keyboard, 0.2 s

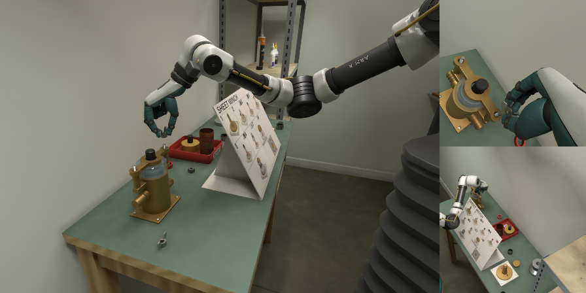R -151 231 607, 0 100 0, -99 0 -11, 9, tips 15 32 124, 24 56 126, 6 56 125, -10 43 56, -22 42 51. Base. Camera 434, 0 41 91, 100 -1 0

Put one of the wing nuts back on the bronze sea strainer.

> x9
